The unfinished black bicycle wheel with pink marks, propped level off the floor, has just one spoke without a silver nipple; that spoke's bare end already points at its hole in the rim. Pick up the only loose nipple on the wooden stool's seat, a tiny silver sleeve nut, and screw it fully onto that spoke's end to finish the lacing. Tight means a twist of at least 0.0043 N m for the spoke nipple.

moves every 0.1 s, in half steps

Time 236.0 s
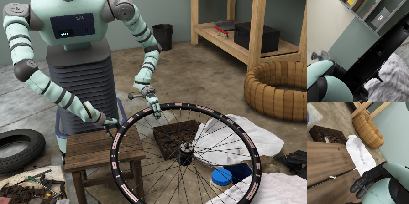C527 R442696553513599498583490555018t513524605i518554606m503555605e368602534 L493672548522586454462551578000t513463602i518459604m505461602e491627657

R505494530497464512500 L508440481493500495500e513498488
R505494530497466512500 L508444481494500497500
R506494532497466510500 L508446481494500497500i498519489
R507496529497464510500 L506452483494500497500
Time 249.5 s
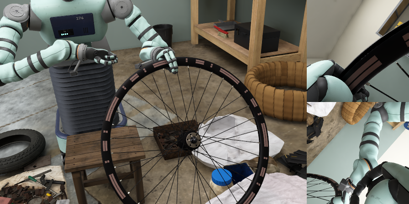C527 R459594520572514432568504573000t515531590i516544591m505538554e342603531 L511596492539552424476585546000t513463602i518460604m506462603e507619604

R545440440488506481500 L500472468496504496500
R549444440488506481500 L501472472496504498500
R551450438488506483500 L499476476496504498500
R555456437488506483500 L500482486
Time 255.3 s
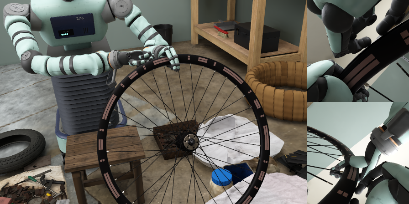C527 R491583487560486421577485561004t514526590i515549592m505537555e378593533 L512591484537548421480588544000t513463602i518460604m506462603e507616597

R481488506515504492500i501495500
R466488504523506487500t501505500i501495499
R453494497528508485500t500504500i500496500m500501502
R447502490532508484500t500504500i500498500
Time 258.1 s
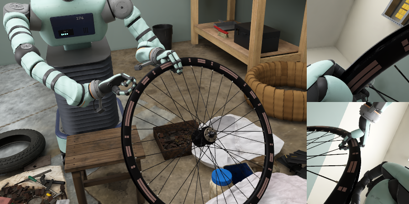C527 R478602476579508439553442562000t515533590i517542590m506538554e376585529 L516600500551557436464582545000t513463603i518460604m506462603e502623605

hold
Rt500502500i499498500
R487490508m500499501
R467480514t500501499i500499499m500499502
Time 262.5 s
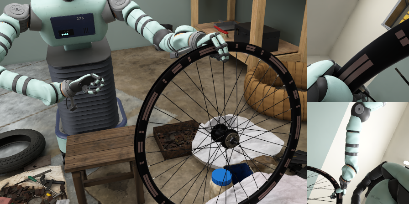C527 R448608493579508439554443562000t514533590i516542591m506537557e334592526 L542575455543553427473585545000t513463602i518460604m506462603e504591569

L572484492
L544488499
L473494511
L461496511
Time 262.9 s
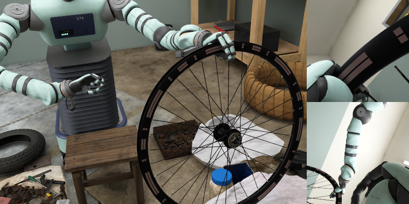C527 R448608493579508439554443562000t514533590i516542591m506537557e334592526 L547574454543553427473585545000t513463602i518460604m506462603e505587568

L483494506
hold
hold
L463498510e484522498
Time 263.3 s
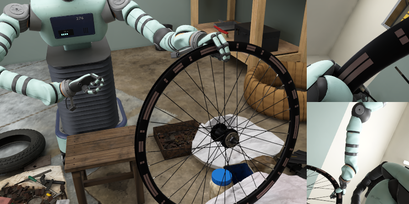C527 R448607493579508439554443562000t514533590i516542591m506537557e334592526 L545574455543553427473585545000t513463602i518460604m506462603e505588568

L441502513
L494496503
L565488490
L599484487
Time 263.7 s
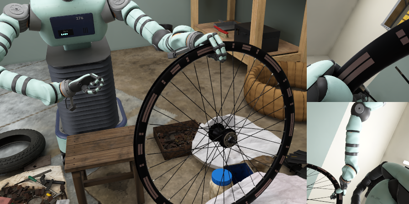C527 R448607493579508439554443562000t514533590i516542591m506537557e334592526 L545574454543553427473585546000t513463602i518460604m506462603e504588568

L578484493
L497494506
L423502517
L394506522e486576522
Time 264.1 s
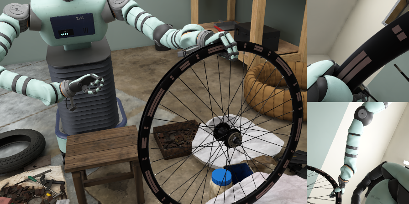C527 R448608493579508439554443562000t514533590i516542591m506537557e334592526 L547574454543553427473585546000t513463602i518460604m506462603e505586568

L396508522
L459502511
L544490495
L591484485
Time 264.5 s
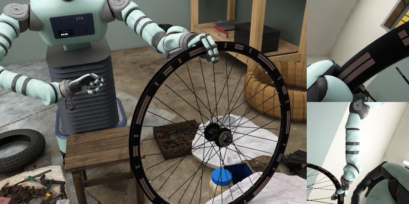C527 R448607493579508439554443562000t514533590i516542591m506537557e334592526 L540575455543553427473585546000t513463602i518460604m506462603e504591569

L605482486
L570486494
L487496508
L418502520
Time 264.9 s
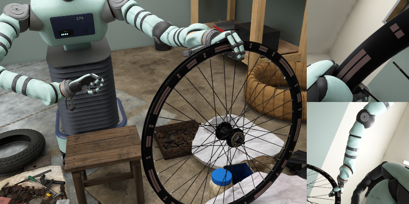C527 R448607493579508439554443562000t514533590i516542591m506537557e334592526 L552573453543554427473584546000t513463602i518460604m506462603e505582566

L396506524e486574522
L400508520
L467500508
L550490494
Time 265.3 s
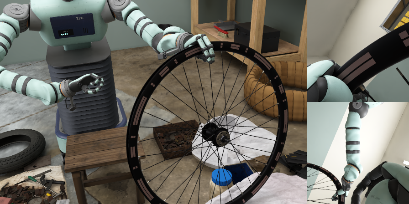C527 R448607493579508439554443562000t514533590i516542591m506537557e334592526 L536575456543553427473585546000t513463602i518460604m506462603e504593570

L595486485
L607482486
L564488497
L477496509
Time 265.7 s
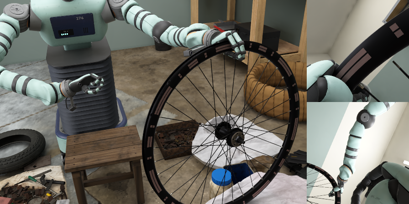C527 R448607493579508439554443562000t514533590i516542591m506537557e334592526 L555573453543554427472584546000t513463602i518460604m506462603e505580565

L426502519i497517490
L446502516
L481498506
hold
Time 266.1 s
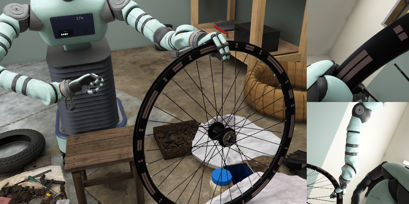C527 R448607493579508439554443562000t514533590i516542591m506537557e334592526 L545574455543553427473585546000t513463602i518461604m506462603e506587569

hold
L468500502
L457502509e482528498
L545502539
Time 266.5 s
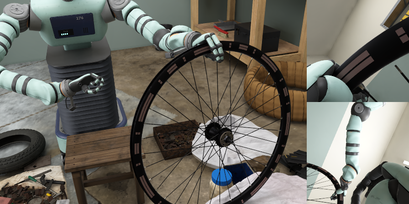C527 R448607493579508439554443562000t514533590i516542591m506537557e334592526 L540575455543553427473585546000t513463602i518461604m506462603e505590569

L622500558
L519500512500500500500
L392498456e436522453
L473496489
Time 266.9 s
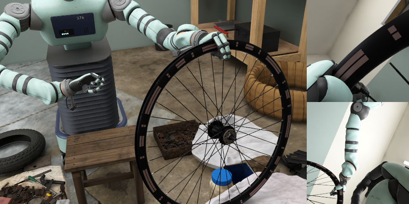C527 R448607493579508439554443562000t514533590i516542591m506537557e334592526 L542575457543554427473584546000t513463602i518461604m506462603e506590570

L602496545
L528496517
L397496462
L471496489e478510482
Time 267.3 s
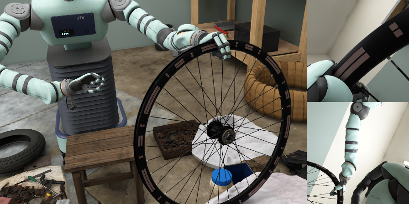C527 R448607493579508439554443562000t514533590i516542591m506537557e334592526 L542575457543554427473584546000t513463602i518461604m506462603e506590570

L610496548
L577496537
L467496492
L439494479
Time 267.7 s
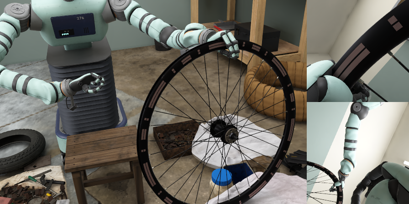C527 R448607493579508439554443562000t514533590i516542591m506537557e334592526 L550575461543554427472584546000t513463602i518461604m506462603e510589574

hold
L498496500
hold
L498496502
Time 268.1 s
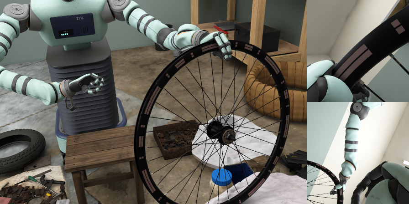C527 R448607493579508439554443562000t514533590i516542591m506537557e334592526 L547575459543554428473584546000t513463602i518461604m506462603e509589573

L495496507
L487500526
L479506547
L471510564500502500500e518546552
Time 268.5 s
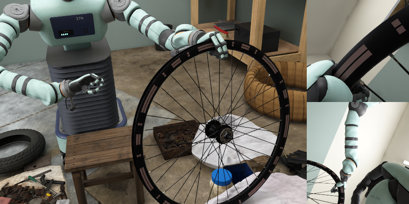C527 R448607493579508439554443562000t514533590i516542591m506537557e334592526 L545576464543554427473584546000t513463602i518461604m506462603e512593578

L466514574500504500500e520548564
L463520583
L462526589500502502500
L462532593500504502500
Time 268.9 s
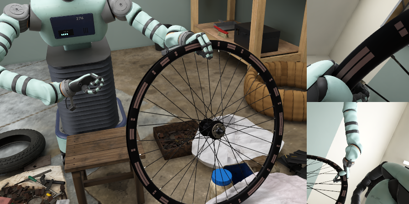C527 R448607493579508439554443562000t514533590i516542591m506537557e334592526 L537581482541554427474584547000t513463602i518461604m506462603e517603595

L464536593e506542584
L468538590502502500500i497516491e496542583
L470540588502502500500
Ri500499499 L473542580500502500500
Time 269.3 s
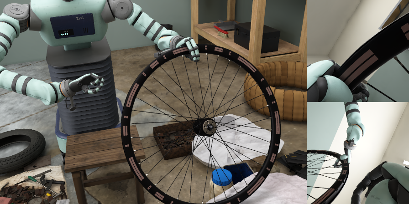C527 R448607493579508439554443562000t514533590i516542591m506537557e334592526 L529591502539554426475584548000t513463602i518460604m506462603e518611615

L476542571500502500500
L481538563502502500500e481526563
L486530550502502500500e482522550
L491514527
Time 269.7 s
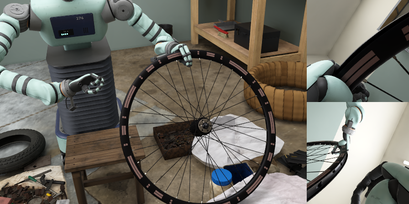C527 R448607493579508439554443562000t514533590i516542591m506537557e334592526 L525599514538554425475584549000t513463602i518460604m506462603e514617630

Lt503480489i498514492m498504498
L498496502t502487494i499509496m498501500
Lt501495498i500503499m498498502
Lt500504500i500497501m499496502
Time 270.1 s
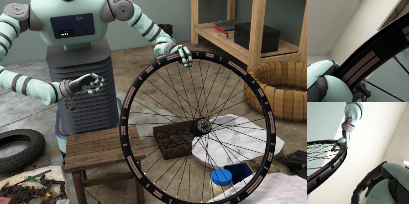C527 R448607493579508439554443562000t514533590i516542591m506537557e334592526 L525601516538554425476584548000t513461601i521462604m503461603e513617631

Lt499505501m499496502
hold
Lm500499501
Lt501496499i499503499m500502499
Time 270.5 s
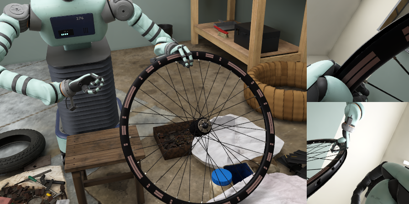C527 R448607493579508439554443562000t514533590i516542591m506537557e334592526 L525600516538554425476584548000t511466602i519458605m503457605e513617631

Ri500498500 L498496502t502485493i498511495m501506497
R489500509506504501500 L494508515504502502500t504475487i498517491m501509495
R478504517515508506500 L488524534506502503500t503482491i498512494m501506496
R469508526521510510500 L482540552509502505500t502493497i499503498m501503498
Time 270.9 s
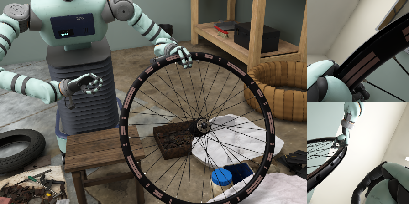C527 R446608494576513437557441557000t514533590i516542591m506537557e331594527 L524604520537556426475583551000t510459600i517463603m502459604e513617635

R463512530525512509500 L477554563513502507500t502502501i502498502m502501500e479504563
R463518532527512511500t501502500 L477566565515502508500t501507502i503495503m501500501e476504567
R465520532527512511500e465552544 L477576565517504508500i502496502e475500565
R468522536527512511500e469520524 L481586559519504508500t500503501i500499501m500501500e474500557
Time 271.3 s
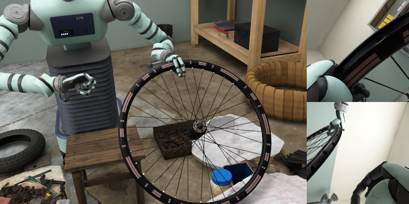C527 R438613501569533435567436538000t515533590i516542592m506537557e321603535 L519619534532565431473576559000t511463601i519459605m503458605e507618651

R472524535527512511500e473476497 L483594548521504510500t502490496i499508496m501505497e475500545
R474530533527512511500e480464486 L484598538521504510500t504478489i497515491m501509494
R472534533528512513500e485470490 L482600532521502508500t505476488i497515492m501509494
R474538533528512513500t500502499e489480493 L475598525519500508500i497511494
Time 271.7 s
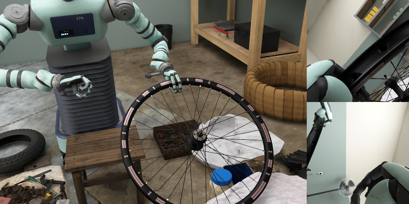C527 R431621508559552438575437518000t515533590i516542592m506537557e316597534 L515641543526576440470566569000t510460600i517464602m502459604e499620660

R476540533530514513500 L468596518519498510500
R476544533530514513500 L461596515519496510500t506480490i499513493
R478546535528512513500 L455594511519494508500e458530485
R482548536527512511500 L451592510519494508500i499513493e452532481
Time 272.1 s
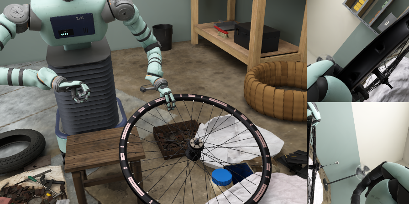C527 R426632516547570446582443497000t515533590i516542592m506537557e314596534 L507664546523583450465555576000t510460600i517462603m502459604e489626659

R484552536529512511500 L449590510519494508500e453530479
R484556536530512513500 L449590510519494508500e455526477
R484558536528512513500 L449590512519496510500e457524475
R486562538527512511500 L453588511519496510500
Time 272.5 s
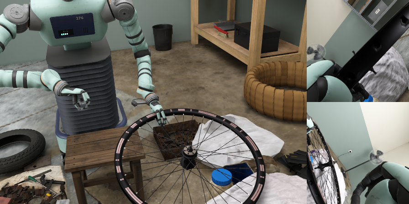C527 R422646524535584459585453478000t515533590i516542592m506537557e315600536 L495685549520590460459544580000t510460600i517462603m502459604e475633655

R488566538527514511500 L461586509517496508500
R490566537528514513500e519526512 L468578506515498506500
R492570539528512513500e521524510 L476570505515500506500
R494576539528512513500e522530514 L484556504513502507500e516506468
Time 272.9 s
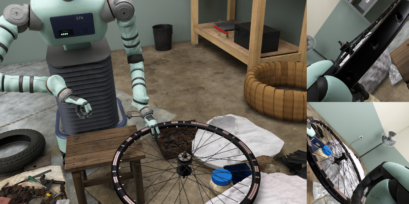C527 R419662533524594475586467461000t515533590i516542592m506537557e319607539 L488704550516594470455534583000t510460600i517463603m502459604e467636648

R494578539527512511500e522534518 L490544503511502505500e525504473
R496562533523510509500 L496530502506500503500i499511494
R497544523517506506500 L498518502504500504500
R499522512508504503500 L498506502504502502500
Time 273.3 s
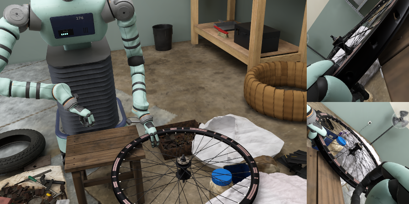C527 R418676540516598489585480450000t515533590i516542592m506537557e322613543 L487712551514596474455529584000t510459600i517463603m502459604e468637644

R501506506502502502500
hold
R498496500 L500494500
Rt500501499
hold
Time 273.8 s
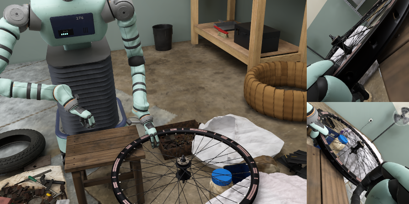C527 R418678541515598491584483449000t514533590i516542592m506537557e323614543 L487713551514596475455528585000t510459600i517463603m502459604e469637644

R500496500
R502498498
hold
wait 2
Rt504502500i499504503m500499503
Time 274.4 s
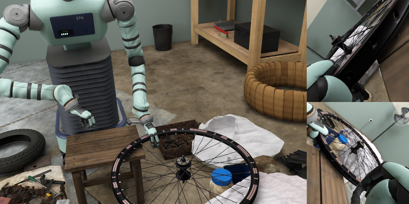C527 R419678540515598491584483449000t514533590i516542592m506537557e323614543 L487713551514596475455528585000t510459600i517463603m502459604e469637644

Rt523514499i498528510m499502523 Lt504480489
Rt535526493i500557505m497532547
Rt533537483i503567490m495578535
Rt517541473i507547484m499586509
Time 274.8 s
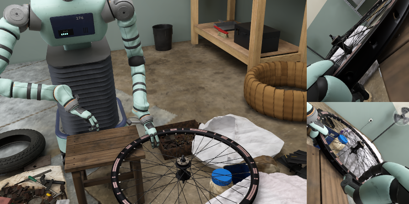C527 R419678540515598491584483449013t548554586i515594600m502564604e323614543 L487713551513596475455528585000t510459600i517463603m502459604e469637644

Rt499534475i507522486m501560487
Rt495520483i505508493
Rt495506496i503503497m501505496 Lt503481488i500509495
Rt496496507i502495505m501471514 Li500509496
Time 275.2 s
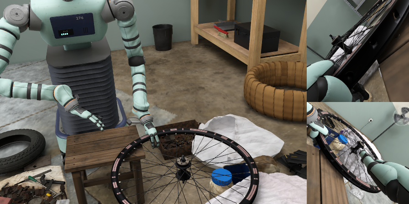C527 R419678540515598491584483449022t551586562i522617585m503623591e323614543 L487713551513596475455528585000t510459600i517463603m501458604e469637644

Rt491488514i502483513m501425504
Rt484484515i502478515m501414468 Lt503482489i502511495
Rt482486510m501442452 Lt503481488i503511494
Rt486492505i500490505 Lt502482488i503510495
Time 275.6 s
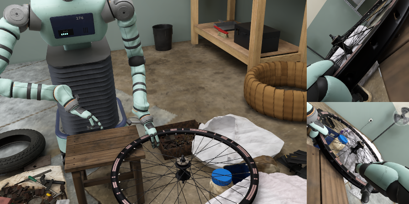C527 R419678540515598491584483449000t535571578i524597600m504535572e323614543 L487713551513596475455528585000t508460600i515464603m501458604e469637644

Rt493496501i500495502m500498485 Li504509496
Rt497497500m500500494 Lt502482487
R500496500t499497500m500501495 Lt503481488
R515502492500498502500 L498496502t503481489i503509495
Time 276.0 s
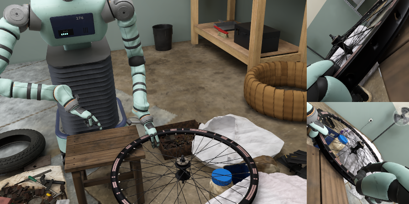C527 R419678540515598491584483449000t528567579i524592602m505534556e323614543 L487713551513596476455528585000t508461599i515464603m501457605e469637644

R534510484502498504500m500500498 L498500502
R550516476502498504500 L500502500t504480490i502509495
R557522471503496506500 L500500500e509500493
R559528471503496506500 L498500500t504479490e515500492
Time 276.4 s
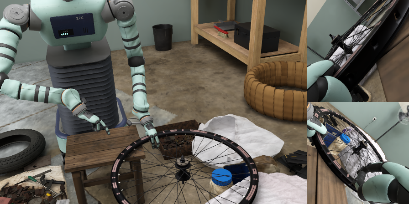C527 R429683535511599493586487451000t528565579i524592602m505534554e335614540 L487715551514596475455528585000t508460599i515465602m501457605e469638643

R557534471502496504500 L498500500i501509495e515500492
R549542474502496504500 L500498502
R540548477502498504500 Lt505479489m503510495
R527544487500498502500e556506512 Li500509495
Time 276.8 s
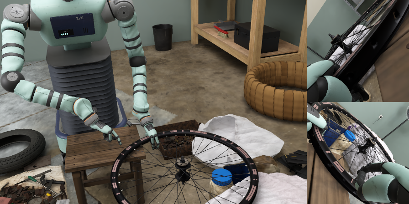C527 R440693529508600496588491452000t528565579i524592602m505534554e351615540 L487715551513596475455528585000t509459600i516464603m501458605e470638643

R511534495
R502518498500500500500
Lt503481490i499508496
hold
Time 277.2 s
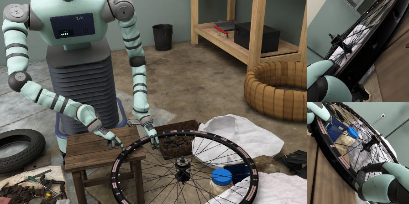C527 R442698528508600496588491453000t528565579i524592602m505534554e355616542 L487715551514596476455528585000t510458600i518464603m501458605e470637643

hold
R498500502 Li498506497
R496512502
R496518502 Li499508496
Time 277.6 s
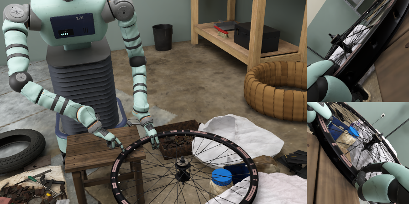C527 R441700528508600496588491453000t528565579i524593601m505534554e356617543 L487715551514596476455528585000t509458600i516463603m501458605e470637643

R498512502 Li500512494
R500508502
R500508500
Ri500498501 Lt502481490i499509496
